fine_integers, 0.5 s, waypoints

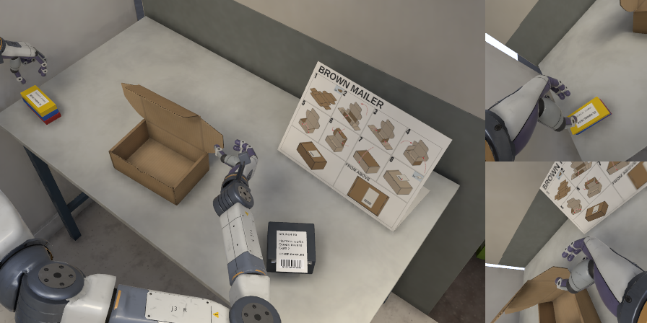R 643 -116 195, 31 93 -18, 85 -35 -38, 46, tips 15 16 124, 24 77 125, 6 78 125, -10 40 66, -21 39 59. L 516 559 149, 0 0 -100, -98 19 0, 46, tips 15 -16 125, 24 -77 125, 6 -77 125, -10 -41 67, -21 -39 59. Base. Camera -1 -675 1219, 48 38 -79, 63 -78 0
64344,-11560,19471,-17090,-7788,-10665,4638,1492,1605,12429,2383,7737,12514,593,7750,12488,-978,4021,6598,-2101,3880,5949,51602,55863,14877,-19966,24251,77,4608,1506,-1627,12466,2411,-7731,12518,615,-7737,12479,-1032,-4069,6659,-2115,-3878,5947,0,0,0

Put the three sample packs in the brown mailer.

64339,-11567,19433,-17095,-7792,-10667,4586,1542,1513,12448,2387,7748,12515,597,7801,12554,-983,4110,6609,-2074,3874,5955,51332,57724,14933,-20775,23545,38,4569,1514,-1636,12467,2365,-7700,12518,609,-7666,12482,-1037,-4071,6658,-2116,-3927,5919,0,-1,0
